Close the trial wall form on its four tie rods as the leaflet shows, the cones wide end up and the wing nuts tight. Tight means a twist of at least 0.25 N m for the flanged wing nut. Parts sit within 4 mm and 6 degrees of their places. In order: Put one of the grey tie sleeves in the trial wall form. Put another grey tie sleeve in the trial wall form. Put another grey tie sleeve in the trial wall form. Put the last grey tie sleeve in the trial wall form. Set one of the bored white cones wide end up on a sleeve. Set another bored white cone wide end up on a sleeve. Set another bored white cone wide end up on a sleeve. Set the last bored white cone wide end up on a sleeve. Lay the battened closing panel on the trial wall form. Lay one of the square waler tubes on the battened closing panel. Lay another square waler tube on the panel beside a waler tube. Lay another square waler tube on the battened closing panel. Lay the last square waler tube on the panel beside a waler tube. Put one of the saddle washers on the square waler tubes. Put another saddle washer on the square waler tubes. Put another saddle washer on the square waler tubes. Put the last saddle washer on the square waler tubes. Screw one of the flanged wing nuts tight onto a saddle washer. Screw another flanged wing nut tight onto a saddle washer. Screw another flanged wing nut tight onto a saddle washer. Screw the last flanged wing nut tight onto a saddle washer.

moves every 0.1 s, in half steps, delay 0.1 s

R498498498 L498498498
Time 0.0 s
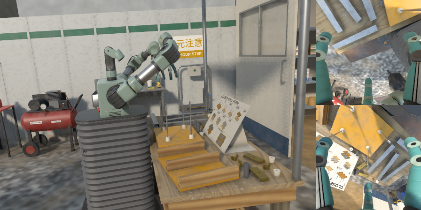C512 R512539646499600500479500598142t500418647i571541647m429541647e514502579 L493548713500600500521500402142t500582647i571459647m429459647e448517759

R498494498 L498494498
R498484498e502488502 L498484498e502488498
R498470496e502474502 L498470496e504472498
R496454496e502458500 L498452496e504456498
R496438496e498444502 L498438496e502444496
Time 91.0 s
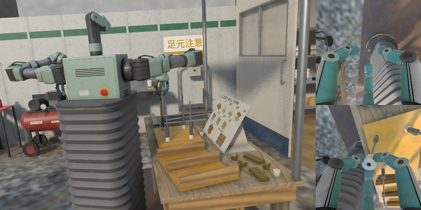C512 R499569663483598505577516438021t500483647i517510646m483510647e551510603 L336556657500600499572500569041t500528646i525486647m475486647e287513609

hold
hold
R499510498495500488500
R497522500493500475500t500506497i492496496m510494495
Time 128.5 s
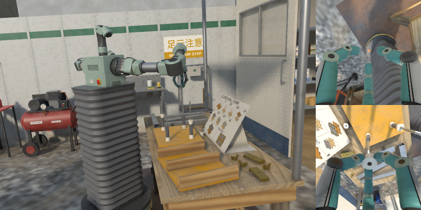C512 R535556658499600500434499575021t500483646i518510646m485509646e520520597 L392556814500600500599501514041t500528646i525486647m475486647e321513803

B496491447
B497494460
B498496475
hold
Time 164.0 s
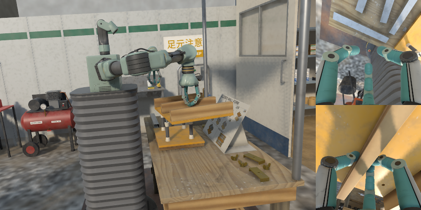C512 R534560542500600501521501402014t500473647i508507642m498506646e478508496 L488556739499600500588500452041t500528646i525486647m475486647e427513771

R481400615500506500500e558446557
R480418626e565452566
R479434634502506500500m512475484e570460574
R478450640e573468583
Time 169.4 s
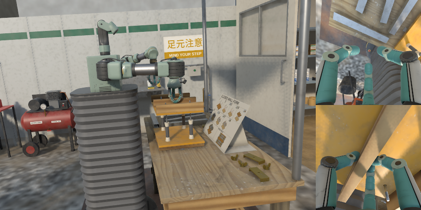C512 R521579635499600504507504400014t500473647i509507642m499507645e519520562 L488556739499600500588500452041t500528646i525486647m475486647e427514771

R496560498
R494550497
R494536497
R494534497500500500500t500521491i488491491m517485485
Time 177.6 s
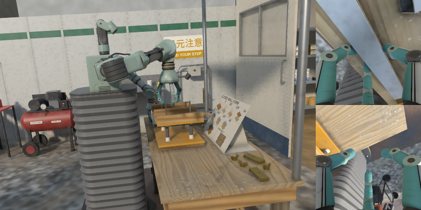C512 R510556529500600500424500435060t500462646i532519647m467519646e457512486 L478636744500600500599500512046t500540647i526485646m481487648e429533769

Lm507507498
Lt500498500i499500500m504505498
Lt500489497i488507496m513511492
Lt500479494i478513490m523517484
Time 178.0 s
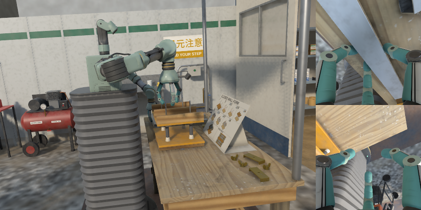C512 R510556529500600500424500435060t500462646i532519647m467519646e457512486 L478636744500600500599500512044t500540647i526485646m484488648e429533769

Lt500473491i474515485m528520478
Li483513489m521520482
Lt500471490i491513494m513521488
Lt500472490i494514495m511522489
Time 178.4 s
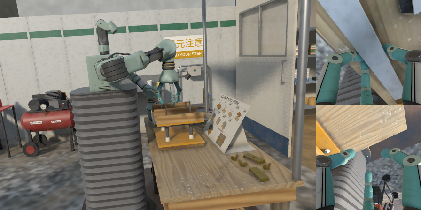C512 R510556529500600500424500435060t500462646i532519647m467519646e457512486 L478636744500600500599500512028t500539646i510489641m497489642e429534769

Lt500473491m510523489
Li494515494m510523488
Lm509524487
L500494500i495515494m508524488
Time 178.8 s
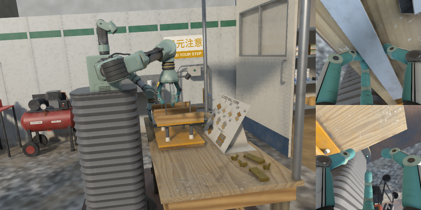C512 R510556529500600500424500435060t500462646i532519647m467519646e457512486 L478636744500600500599500512027t500539646i511489642m497490643e429533769

L500480500
L500460500t500472490i496516494m506525488
L500420498
L498380496i497515495m504525490
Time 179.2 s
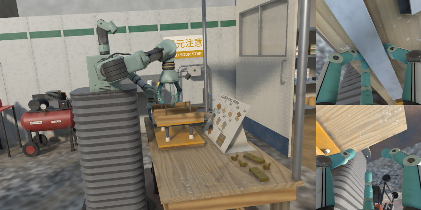C512 R511556529500600500424500435060t500462646i532519647m467519646e457512486 L478634744499600500599501512027t500540647i511491642m498491643e428533769

L499344494
L497330490i498515495m502525490
L498326486
L498330482
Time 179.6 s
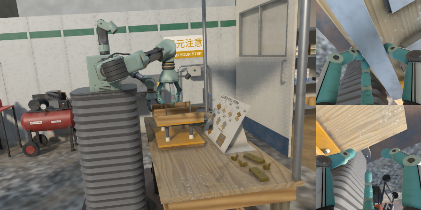C512 R510556529500600500424500435060t500462646i532519647m467519646e457512485 L479612743500600500599500512027t500541647i512492642m497492644e422525771

L499332478t500470489i499515495m502524491
L501332470
L502334462i500516495m501523491
L504338450500498500500
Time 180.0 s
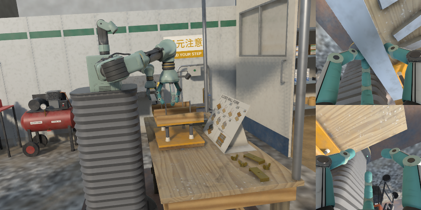C512 R510556529500600500424500435060t500462646i532519647m467519646e457512486 L479587740500600500599500512027t500541647i512492642m497492644e417519772

L503344436
Re504500502 L507352420e575480494
L507366400e600474489
L511382385e625462480
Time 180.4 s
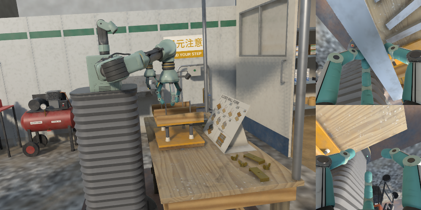C512 R510556529500600500424500435060t500462646i532519647m467519646e457512486 L480564731500600500599500513027t500542647i512492642m497492643e422517771

L513402369
L512420356m500522493
L513440347500500498500
L514456343
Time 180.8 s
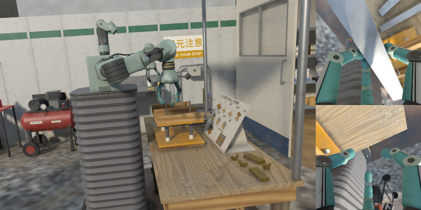C512 R510556529500600500424500435060t500462646i532519647m467519646e457513486 L482549711499600500599501513027t500542647i512492642m497492644e443511768

L514470339
L514480339
L515490337
L515498337498498500500
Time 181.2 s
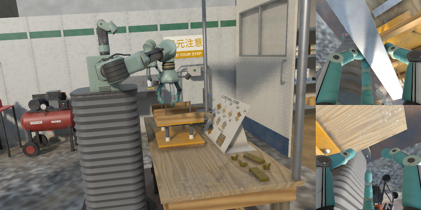C512 R510556529500600500424500435060t500462646i532519647m467519646e457513486 L485545686500600501599500513027t500542647i512492642m497492644e471508754

L515504337
L514512339
L514520341
L514530345
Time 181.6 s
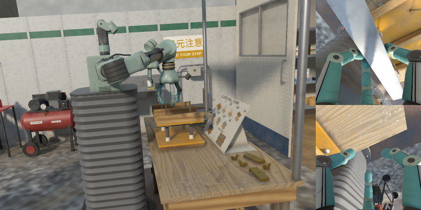C512 R510556529500600500424500435060t500462646i532519647m467519646e457513485 L488547660499600500599501514027t500542647i512492642m497492644e493508730

L512548358
L510562376
L506564412e528550413
L502556446e515552443
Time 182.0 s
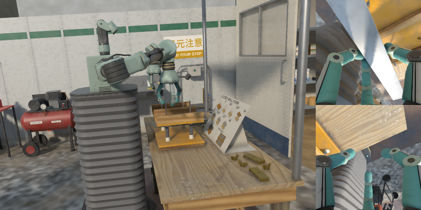C512 R510556529500600500424500435060t500462646i532519647m467519646e457513485 L491555638499600500599501514027t500542647i512492642m497492644e504513706

Re504500500 L499536476e507536475
Le501514488
hold
hold
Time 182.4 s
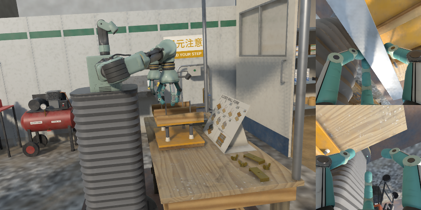C512 R510556529500600500424500435060t500462646i532519647m467519646e457513486 L491562633499600500599501514027t500542647i512492642m497492644e506519699

L498494502500500498500
L498492502
L498494502
L494506501500496498500
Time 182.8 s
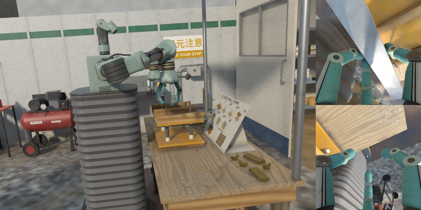C512 R510556529500600500424500435060t500462646i532519647m467519646e457513485 L491562633500600500599500514027t500542647i512492642m497492644e506519699

L492524501502494500500
L490554501502494500500
L494576501
L498578502
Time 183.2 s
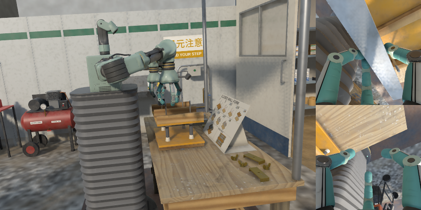C512 R510556529500600500424500435060t500462646i532519647m467519646e457513485 L490568633499600501599501516027t500542647i512492642m497492644e506522699

L502568502
L504548502
L506534503
L506520503
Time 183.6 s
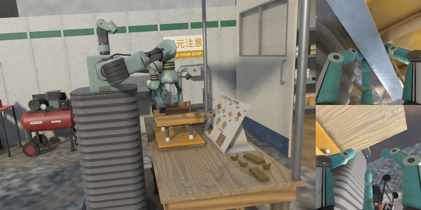C512 R510556529500600500424500435060t500462646i532519647m467519646e457513486 L491579633499600501599501517027t500542647i512492642m497492644e505530700

L506516503500500500500t500476492i498508497m502515494
Lt500492498i500504499m501504498
Lt500501500i501500500m499500500
Lt500503500i502500500m498500500
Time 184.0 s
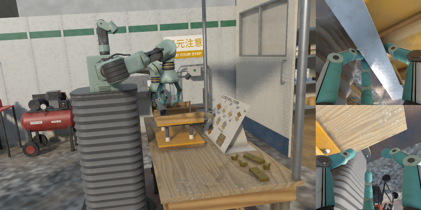C512 R510556529500600500424500435060t500462646i532519647m467519646e457512485 L492582633499600501599501516029t500542646i512491642m497490644e504533701

Lt500503500i503499500m496500500
Lt500504500i504499500m495499500
Lt500511500i522489503m477491502
Lt500516500i529485503m462483501
